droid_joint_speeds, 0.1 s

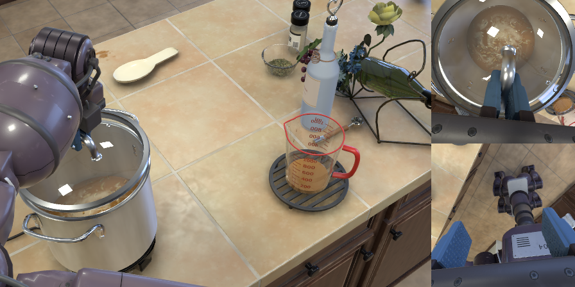R joints 141 36 -93 82 -39 91 -109, 452 85 538, 0 0 -100, 0 -100 0, 94. L joints 80 118 -79 99 -79 85 -114, 404 657 326, 6 14 -99, 92 -39 0, 10. Torso joints 290. Camera -112 314 921, 67 14 -73, 20 -98 -1

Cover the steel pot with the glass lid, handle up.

[0.00, -0.01, 0.00, -0.01, 0.00, 0.00, 0.00, 0.00, -0.07, 0.00, -0.06, 0.03, -0.01, -0.13, 0.01, 1.00, 0.000]
